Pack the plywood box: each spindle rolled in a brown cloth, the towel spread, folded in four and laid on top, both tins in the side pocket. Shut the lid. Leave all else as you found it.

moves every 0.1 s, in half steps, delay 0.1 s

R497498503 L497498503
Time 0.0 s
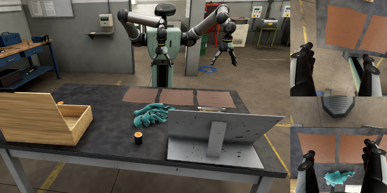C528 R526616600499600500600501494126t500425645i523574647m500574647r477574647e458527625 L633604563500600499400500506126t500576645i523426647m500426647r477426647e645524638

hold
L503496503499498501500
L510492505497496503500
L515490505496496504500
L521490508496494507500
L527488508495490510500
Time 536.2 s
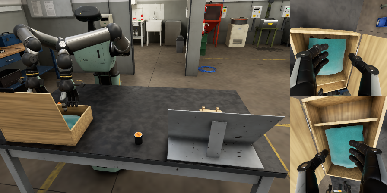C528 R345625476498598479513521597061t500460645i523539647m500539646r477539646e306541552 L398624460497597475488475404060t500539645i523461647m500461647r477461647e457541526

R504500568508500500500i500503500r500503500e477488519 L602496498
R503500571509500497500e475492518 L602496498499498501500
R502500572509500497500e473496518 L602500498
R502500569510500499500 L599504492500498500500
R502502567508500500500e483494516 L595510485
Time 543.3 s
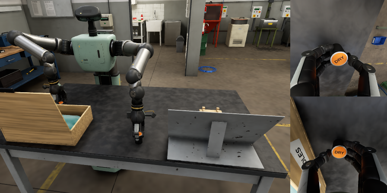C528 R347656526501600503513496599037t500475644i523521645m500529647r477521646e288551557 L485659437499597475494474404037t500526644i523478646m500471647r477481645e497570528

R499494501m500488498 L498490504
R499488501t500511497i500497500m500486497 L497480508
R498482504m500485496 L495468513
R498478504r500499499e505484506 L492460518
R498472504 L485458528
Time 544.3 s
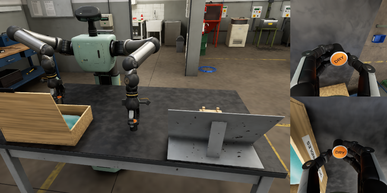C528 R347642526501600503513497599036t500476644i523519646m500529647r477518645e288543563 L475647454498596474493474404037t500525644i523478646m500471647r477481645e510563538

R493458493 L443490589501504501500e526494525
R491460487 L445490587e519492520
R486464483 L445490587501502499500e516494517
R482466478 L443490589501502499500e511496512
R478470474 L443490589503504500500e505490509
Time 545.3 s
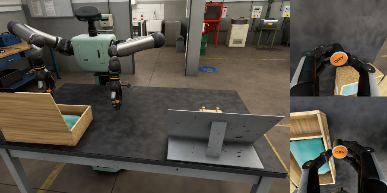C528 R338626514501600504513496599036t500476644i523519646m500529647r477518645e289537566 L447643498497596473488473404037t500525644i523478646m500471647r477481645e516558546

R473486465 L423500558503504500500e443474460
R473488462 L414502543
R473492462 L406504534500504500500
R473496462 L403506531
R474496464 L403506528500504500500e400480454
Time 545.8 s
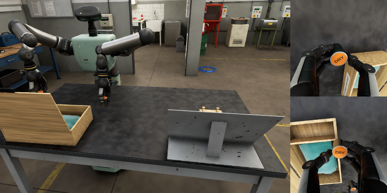C528 R330624502501600504513496599036t500476644i523519645m500529647r477518645e293536563 L422644512497597474485474405037t500525644i523478646m500471647r477481645e493550532

R474496464 L400506528e389464467
R474500464 L401506529501504501500e386466478
R476502462 L404504530e394482481
R477502464 L409506528500504500500
R480504467 L414510526
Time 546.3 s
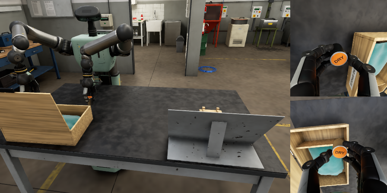C528 R323624492501600504513496599036t500476644i523519645m500529647r477518645e298538559 L396646519496597475482474405037t500525644i523478646m500471647r477481645e463543525

R484508471 L424514522499502501500
R489508477 L436516516
R491510481 L446522512
R493510484 L454526510
R496510487 L463524507
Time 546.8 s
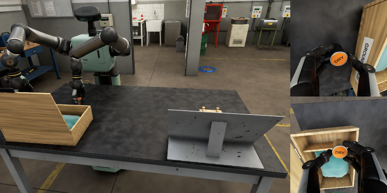C528 R320627485501600504513496599036t500476644i523519645m500529647r477518645e301541555 L378652523495597474481474405037t500525644i523478646m500471647r477481645e444548524

R498508489 L470522506500502500500t500491498i500504499m500515496e466514499
R499506493 L480516505e476510501
R499504496 L486512505e483510499
Ri500498500m500484496r500500501 Le493506498
L499500501
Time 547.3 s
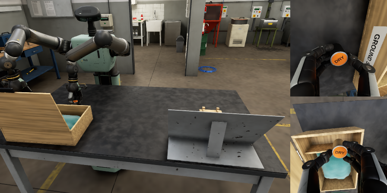C528 R319629482501600503513496599036t500476644i523519645m500529647r477518645e303542553 L373656524496597475480474405037t500526645i523479646m500471647r477481645e437550524

L501498501
hold
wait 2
L504498502
R504496504 L506498500
hold
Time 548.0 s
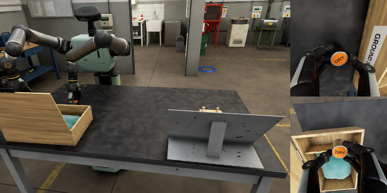C528 R319629482501600503513497599036t500476644i523519645m500529647r477518646e303542553 L373656524495597475480474405037t500526645i523479646m500471647r477481645e437550524

hold
hold
R501510501500498500500 L501502501
R501522501 L503504503
R500530503 L503506503
R500532503 L501506501
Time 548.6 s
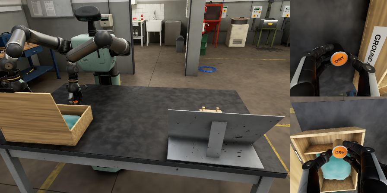C528 R319632482501600503512497599036t500476644i523519645m500529647r477518646e302544552 L373657524495597475480474405037t500526645i523479646m500471647r477481645e437551523

R500530503500498500500 L501506501
R501524501 L503504503
R501516501 L503502503
R503510503 L503502503
R503504503
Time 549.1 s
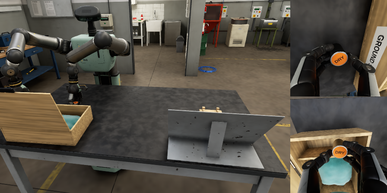C528 R318639482501600504511496599036t500476644i523519645m500529647r477518646e301548551 L373659524495597475480474405037t500526645i523479646m500471647r477481645e437552523

hold
R501498501
hold
Lt500492498m500512497r500501500
R503502503 L501500501t500497500i500501500m500504500
R501506504 Lt500501500i500499500m500499500r500499500
R500510503
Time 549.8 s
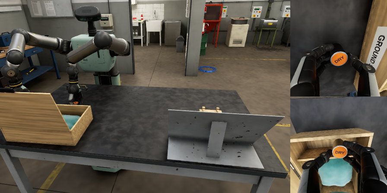C528 R318641482501600504511496599036t500476644i523519645m500529647r477518646e300548551 L373659524495597475480474405038t500526645i523478646m500470647r477481645e437552523

R501510501 Lt500501500i500499500m500499500r500498500
R503510503e509502495 Li500499500m500499500r500498500
R503508503 Lt500503500i500496500m500497500r500496500
R503508503 Lt500508500i500490501m500493500r500490501
R503510503 Lt500511499i500488500m500491499r500486501
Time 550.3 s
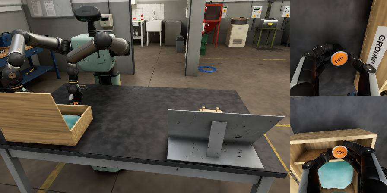C528 R318644482501600504511496599036t500476644i523519645m500529647r477518646e301549551 L373659524495597475480474405043t500529645i523475646m500468647r477478645e437552523

R503510503 L501494501t500510499i500488500m500492499r500486501
R501508501 L501490501t500507500m500496500
R501508501 L501486501i500496500m500499500
R503508503 L503486503m500501500
R503510503 L503486503m500502500
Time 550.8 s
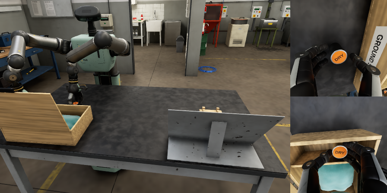C528 R318647482501600504511496599036t500476644i523519645m500529647r477518646e300551550 L373657524495597474480474405062t500539645i523463646m500460646r477463646e437551523

R501510501 L501488501
R501510501 L501488501
R501508504e499518493 L501486501
R501508504e496522493 L501486501
R501508501e499520493 L501488501
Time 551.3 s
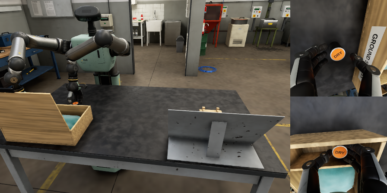C528 R318650483501600504511496599036t500476644i523519645m500529647r477518646e299554549 L373654524495597474480474405061t500540645i523463646m500461646r477463646e438549524

R501510501 L501488501
R503510503t500510498 L504486502
R503508503 L504486502
R503508503 L501488501
R501510501 L501488501
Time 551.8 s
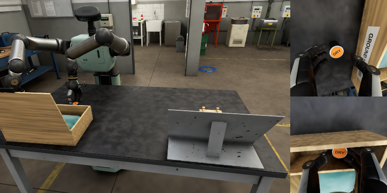C528 R318653482501600504511496599036t500475645i523519645m500529647r477518646e298556549 L373651524495597475480474405061t500540645i523463646m500461646r477463646e439547525

R501508501 L501488501
R503498503 L501500501
hold
hold
hold
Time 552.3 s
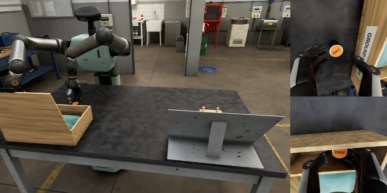C528 R318654482501600504511496599036t500475645i523519645m500529647r477518646e299556549 L373650524495597475480474405061t500540645i523463646m500461646r477463646e439547525

L503498503
hold
Rt500508498i500499500m500488497 L503498503
R501498501t500503499i500499500m500495499 L507488504
R501498501499502501500t500499500i500501500m500501500 L511472506
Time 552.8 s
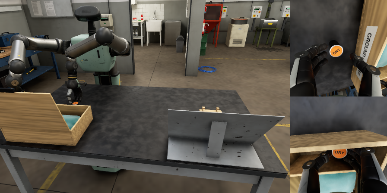C528 R318654482501600504511496599037t500475645i523519645m500529647r477518646e299556549 L373649524495597474480474405061t500540645i523463646m500461646r477463646e440546525

Rr500501500 L520460509e524470511
Rt500499500i500501500r500502500 L529452511500498503500e533450521
Rt500499500i500502500m500501500 L544456511e547452521
R503496503t500497500i500503500m500502500r500504500 L556468507e558472512
Rt500493500i500508501m500506500r500509501 L568480505e566488506
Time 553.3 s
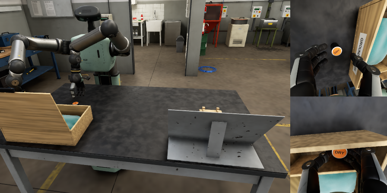C528 R318653482500600503512497599041t500473645i523521645m500531647r477520646e298556549 L383639526494596474481474405061t500540645i523463646m500461646r477463646e450536529

R503492500t500491500i500511501m500507500r500512501 L575486504501498499500e573492505
R501486501t500494500m500505500 L576488505e576496508
R501476501i500507501m500501500 L578488507500498500500e579498511
R503468503m500499500r500503500 L578488507e583500515
R503458503m500498500 L576490505500498500500
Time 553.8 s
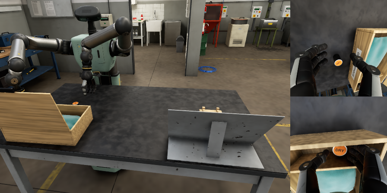C528 R319649482500600503512497599053t500466645i523532647m500536647r477532647e299554549 L403636527495596474483474405061t500540645i523463646m500461646r477463646e472534532

R501454504m500497500 L576490505
R500452503m500497500 L573490505501498499500
R501454501 L561492503
R501458501 L538494503e545532501
R500462503 L518494502e532584467
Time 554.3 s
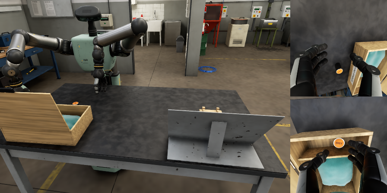C528 R319637482500600503512497599051t500466645i523533647m500534647r477533647e300548551 L420634527495597475484474405061t500540645i523463646m500461646r477463646e491539537

R497474503 L510496499e521592461
R500488500 L507500499499498499500e506552478
hold
R500498506
L498498504500500500500
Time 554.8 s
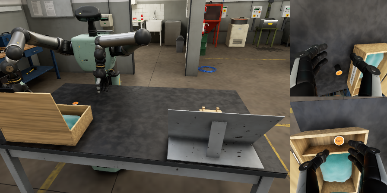C528 R319634482500600503512497599050t500466645i523533647m500533647r477533647e301546552 L421634527496597474484474405061t500540645i523463646m500461646r477463646e494550532

hold
hold
R499500501
R497500503
hold
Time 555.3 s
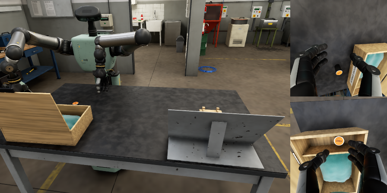C528 R318634482500600503512497599050t500466645i523533647m500533647r477533647e301546552 L421634527495597475484474405061t500540645i523463646m500461646r477463646e494551532

hold
hold
R516484517499500501500t500498500i500502500m500501500r500502500 L501498501
R532472531496500501500t500495500i500505500m500505500r500506500
R526476525t500493500i500507500m500507500r500507500
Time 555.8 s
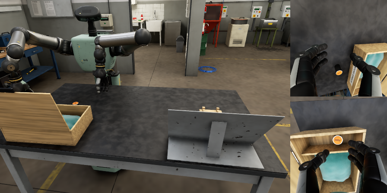C528 R322631485500600502512498599053t500464645i523534647m500534647r477534647e299544554 L421634527495597475484474405061t500540645i523463646m500461646r477463646e494551532

hold
Rm500503500 L500498500
hold
hold
hold
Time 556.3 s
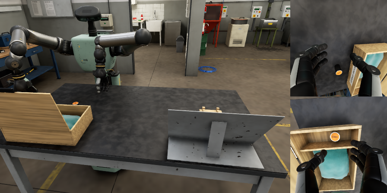C528 R323630486500600501512499599063t500459645i523540647m500540647r477539647e299544555 L421633526495597475484474405061t500540645i523463646m500461646r477463646e494551532

L500498506
hold
hold
hold
R519498518 L507498499e508498506
R541498535497500500500 L517498492503500500500e519498515
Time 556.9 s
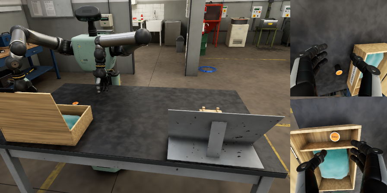C528 R323630486500600501512499599063t500459645i523540647m500540647r477539647e298543555 L421633527495597475484474405061t500540645i523463646m500461646r477463646e495550533

R564496550e494482514 L527498485504500499500e532494522
R577496559497500500500e505474514 L533498483504500499500e536490527
R583496562496498501500e507480510 L535498481506498500500e536490529
R581498563e506490503 L535500481e533492529
R581498563497500500500e510494499 L535500478504500499500e529490528
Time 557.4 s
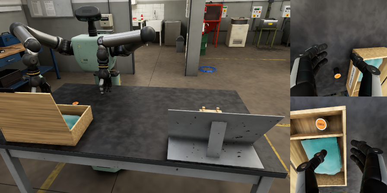C528 R342630500499600497511503599063t500459645i523540647m500540647r477539647e298538558 L429633522496598479485479403061t500540645i523463646m500461646r477463646e504548540

R581498563496500498500e516494493 L533498477504500499500e525490526
R579500563e522494491 L533498480504500499500e520490525
R577504562497500500500e529496487 L533498480504500499500e519488523
R570518557497500500500e529504481 L533498480504498499500e516490520
R561534553497500500500e529512475 L533498480504498499500e515498516
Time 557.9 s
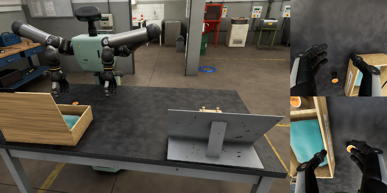C528 R364631516499600493512507599063t500459645i523540647m500540647r477539647e304537556 L439634515497599483485483403061t500540645i523463646m500461646r477463646e510545547

R544548541499500499500e525520474 L529498481504500499500
R530552532499500499500 L523498484
R519544523 L517498489501500499500
R511530517499500499500 L511498495
R504514510
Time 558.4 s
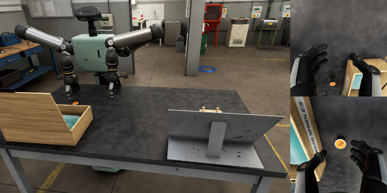C528 R374643525499600492512508599063t500459645i523540647m500540647r477539647e309542550 L446634510498599486485486402061t500540645i523463646m500461646r477463646e513547549

L500498503500500500500
L497498503
hold
hold
hold
hold
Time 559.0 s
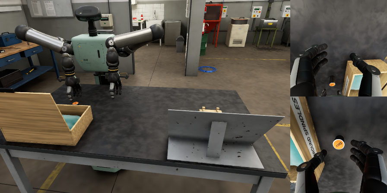C528 R374644525499600492512508599063t500459645i523540647m500540647r477539647e309542550 L446634510498599486485486402061t500540645i523463646m500461646r477463646e514547549

L496498501
hold
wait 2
R497510500t500504500i500496500m500496500r500497500
R497522497503500500500i500498500m500498500r500498500
R499532496t500501500i500499500m500499500r500499500
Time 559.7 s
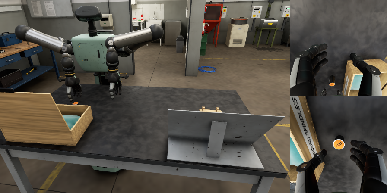C528 R374645525499600492512508599061t500460645i523538647m500538647r477539647e310544549 L446634510498599486485486402061t500540645i523463646m500461646r477463646e513547549

R499536496504500499500t500501500i500499500m500499500r500499500
R499534499t500506499i500496500m500496500r500496500
R497530500t500501500i500498500m500498500r500499500
R499522501t500504500i500498500m500498500r500498500
R499514501t500499500i500501500m500501500r500501500
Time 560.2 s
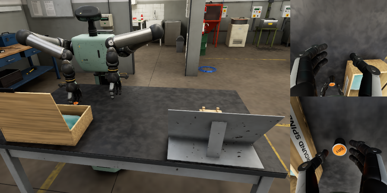C528 R374655524499600495512505599054t500464645i523536647m500535647r477536647e311550546 L446634510498599486485486402061t500540645i523463646m500461646r477463646e513547549

Rt500499500r500499500
Rt500498500r500500501
R500500503r500499500
Rr500501500
Rr500500499
hold
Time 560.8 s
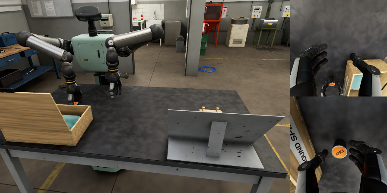C528 R374656524500600495512505599056t500463645i523536647m500536647r477536646e311551545 L446634510498599486485486402061t500540645i523463646m500461646r477463646e513547549

R497498503t500504500i500496500m500496500r500496500
Rt500507500i500493500m500493500r500493500
Rt500510500i500490500m500490500r500489500
Rt500511500i500488500m500488500r500489500
Rt500504499i500498499m500498499r500499500
Rt500508498i500496499m500496499r500497499
Rt500512497i500496499m500493498r500497499
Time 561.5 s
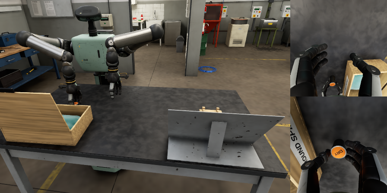C528 R374656524500600495512505599039t500471645i523526647m500528647r477526646e311551545 L446634510498599486485486402061t500540645i523463646m500461646r477463646e513547549

Rt500512497i500495499r500495499
Rt500511497i500495499m500489498r500495499
Rt500510497i500496499m500487497r500495499
Rm500486497
Ri500497500
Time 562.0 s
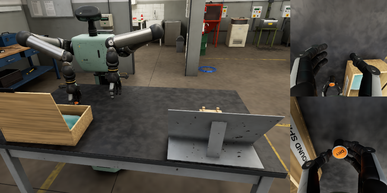C528 R374656524500600495512505599037t500475644i523520645m500530647r477520645e311551545 L446634510498599486485486402061t500540645i523463646m500461646r477463646e513547549

Rt500510497m500485496
hold
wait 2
R499486501
R499468501
R500448503e497466517
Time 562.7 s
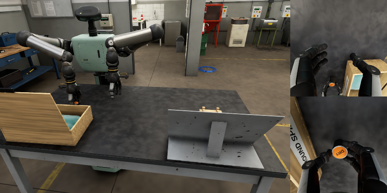C528 R374654523500600495512505599036t500475644i523519646m500529647r477519645e310549546 L446634510498599486485486402061t500540645i523463646m500461646r477463646e513547549

R497434503
R493422498
R488416493
R473424474
R453440456
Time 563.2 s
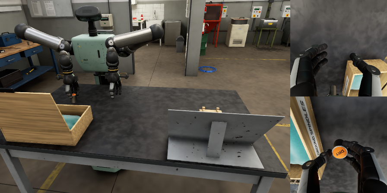C528 R372635522500600494512506599036t500475644i523519646m500529647r477519645e307538554 L446634510498599486485486402061t500540645i523463646m500461646r477463646e513547549

R441456443 L499498501
R434460436e487484518
R433468434
R431472433499498501500
R429484433
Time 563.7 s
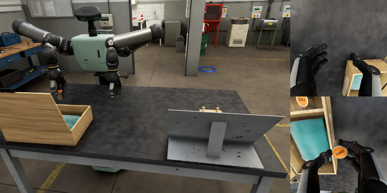C528 R356624505500600495512505599036t500475644i523519646m500529647r477519645e302535558 L446634510498599486485486402061t500540645i523463646m500461646r477463646e513547549

R429492433499500501500
R430498431
R429500430
R429500430496500501500t500510498i500498499m500485497r500499500
R427498431
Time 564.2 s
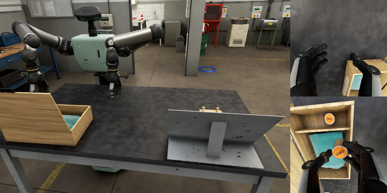C528 R337623486500600495511505599036t500475644i523519646m500529647r477519645e304538555 L446634510498599486485486402061t500540645i523463646m500461646r477463646e513547549

R429500433e533516474
R433506434
R445516442
R458528452500500500500
R473540468
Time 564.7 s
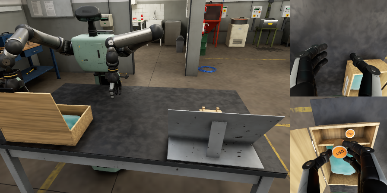C528 R320626468500600494511506599036t500475645i523519645m500529647r477518645e313545547 L446633510498599486485486402061t500540645i523463646m500461646r477463646e513547549

R484546483
R490544493
R496538498e499538484
R499530501
R498522504
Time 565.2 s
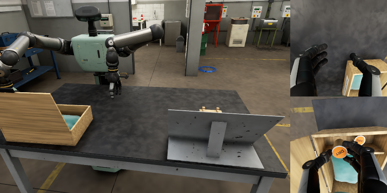C528 R316637464500600495511505599036t500475645i523519645m500529647r477518645e313554543 L446633510498599486485486402061t500540645i523463646m500461646r477463646e513547549

R500510506
R501502504
R500498503500500500500
hold
hold
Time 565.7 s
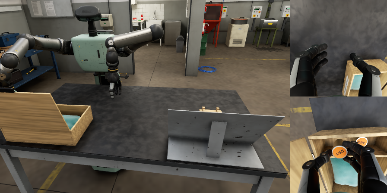C528 R316639464500600495511505599036t500475645i523519645m500529647r477518645e312555543 L446633510498599486485486402061t500540645i523463646m500461646r477463646e513547549

hold
hold
R500498506
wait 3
R498500504
R498506504
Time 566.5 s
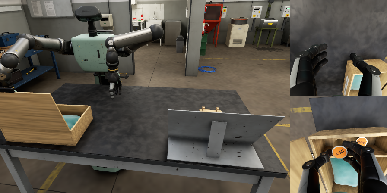C528 R316639464500600495511505599036t500475645i523519645m500529647r477518645e312554543 L446633510498599486485486402061t500540645i523463646m500461646r477463646e513547549

R498510504
R500510503
R500510503
R500510506
R500510506
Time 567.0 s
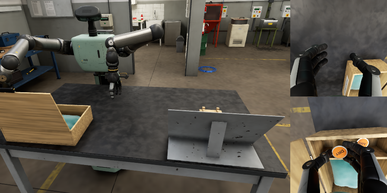C528 R316642464500600495511505599036t500475645i523519645m500529647r477518645e311556543 L446633510498599486485486402061t500540645i523463646m500461646r477463646e513547549

R498510504
R497510503
R497508503
R498508504
R500510503
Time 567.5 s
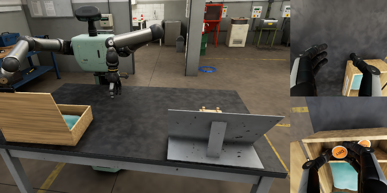C528 R316645464499600495511505599036t500475645i523519645m500529647r477518645e311558543 L446633510498599486485486402061t500540645i523463646m500461646r477463646e513547549

R500510503
R498510504
R498510504
R500510503e506522492
R500510503
